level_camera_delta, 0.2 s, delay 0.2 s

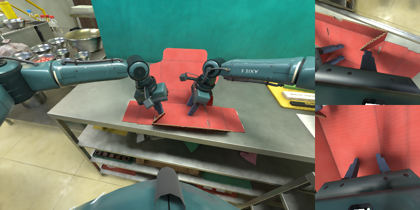R 147 420 418, -23 97 3, 10 -1 100, 49. L 12 385 369, 35 94 5, -93 34 13, 0. Base. Head 4 44. Camera 436, 0 69 72, 100 0 0

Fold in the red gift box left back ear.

R501511497500500500501 L449454558504500493501 B500500500
